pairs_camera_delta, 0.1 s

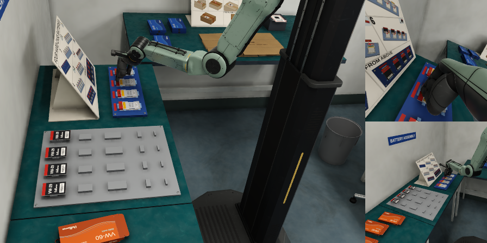R -289 -194 1712, -36 78 52, -20 -60 77, 0, tips 27 53 97, 24 55 148, 8 53 90, -13 49 80. Base. Camera 911, 9 -80 -59

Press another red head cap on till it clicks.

position x=+0 y=+13 z=+6 rotation rx=-0.6 ry=+0.4 rz=-0.6 thumb thumb_x=+0 thumb_y=+0 thumb_z=+0 index index_x=+0 index_y=+3 index_z=+1 middle middle_x=+0 middle_y=+0 middle_z=+0 ring ring_x=+0 ring_y=+0 ring_z=+0
